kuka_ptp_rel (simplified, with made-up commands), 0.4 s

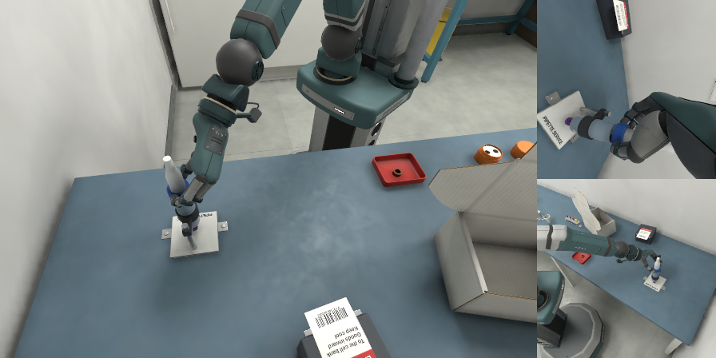R joints -15 21 99 7 -58, 693 143 157, 55 -38 -74, 54 84 -3, 32, tips 15 23 124, 21 70 125, 4 71 125. Torso joints 487. Base. Camera 793 480 576, -43 -46 -78, -74 68 0

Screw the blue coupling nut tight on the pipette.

PTP_REL {A1 2.09, A2 6.22, A3 -16.11, A4 23.31, A5 36.81}
GRIP(17.6)
SET_thumb({thumb_x -1.4, thumb_y -12.2, thumb_z 5.1})
SET_index({index_x 0.3, index_y 9.4, index_z 3.1})
SET_middle({middle_x -0.3, middle_y 4.4, middle_z 1.2})
